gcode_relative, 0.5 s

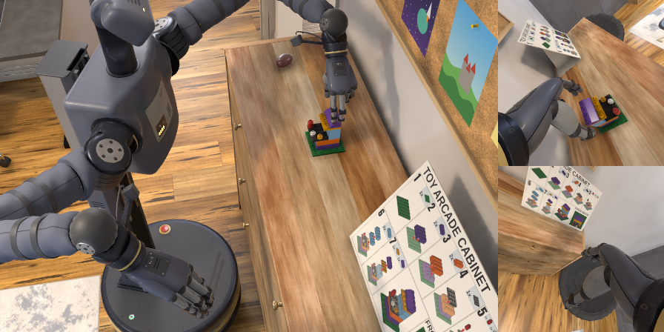R 338 -509 277, 0 0 -100, 100 0 0, 96, tips 15 -12 123, 21 106 124, 4 106 125, -13 107 122, -28 104 102. L 546 169 139, -1 0 -100, -37 93 0, 84, tips 14 2 124, 23 -96 126, 6 -96 125, -10 -41 58, -22 -41 53. Base. Camera 606 -929 1187, -17 62 -77, 97 22 -4

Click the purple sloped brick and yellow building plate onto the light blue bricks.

T2 G91 G1 X-115.9 Y29.4 Z30.3 A0.0 B0.0 C0.0 S85.0
T2 M100 (thumb) 0.0 -2.0 0.8
T2 M100 (index) 0.0 1.2 0.1
T2 M100 (middle) 0.0 1.7 0.1
T2 M100 (ring) 0.1 -1.2 4.7
T2 M100 (little) 1.0 2.4 4.2
